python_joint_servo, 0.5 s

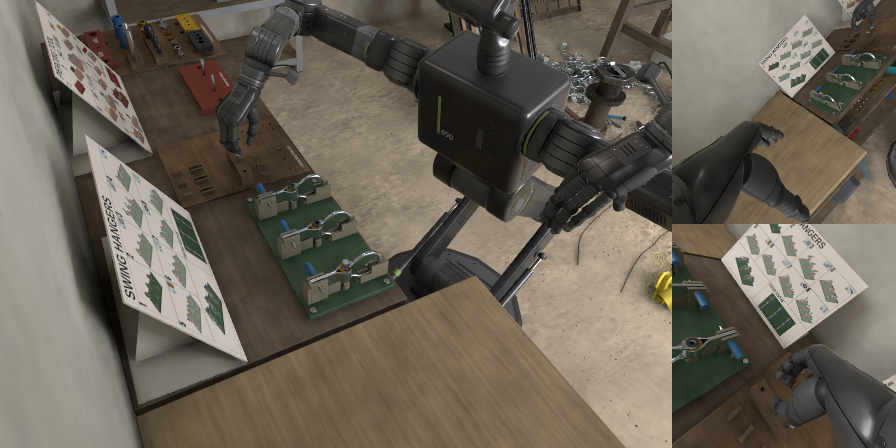R joints 130 80 -105 119 82 -68 33, 473 -339 101, 0 0 -100, 99 14 0, 24, tips 14 28 124, 24 67 125, 7 66 125, -10 40 66, -21 39 60. L joints 127 80 -54 108 114 -109 12, 325 365 312, 0 0 -100, -87 49 0, 96, tips 15 12 123, 21 -106 124, 4 -106 125, -13 -107 122, -28 -104 102. Torso joints 171. Base. Camera 999 546 861, -48 -52 -71, -75 67 2
right.servo_j([2.263, 1.400, -1.838, 2.082, 1.425, -1.183, 0.582])
right.gripper.move(0.024)
right.move_thumb(0.014, 0.028, 0.124)
right.move_index(0.024, 0.067, 0.125)
right.move_middle(0.007, 0.066, 0.125)
right.move_ring(-0.010, 0.040, 0.066)
right.move_little(-0.021, 0.039, 0.060)
left.servo_j([2.209, 1.402, -0.937, 1.887, 1.996, -1.900, 0.205])
left.gripper.move(0.096)
left.move_thumb(0.015, 0.012, 0.123)
left.move_index(0.021, -0.106, 0.124)
left.move_middle(0.004, -0.106, 0.125)
left.move_ring(-0.013, -0.107, 0.122)
left.move_little(-0.028, -0.104, 0.102)
torso.move(0.171)
base.move(0.000, 0.000, 0.000)

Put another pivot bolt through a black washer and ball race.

right.servo_j([2.237, 1.477, -1.825, 2.007, 1.532, -1.140, 0.301])
right.move_thumb(0.015, 0.028, 0.124)
right.move_middle(0.007, 0.067, 0.125)
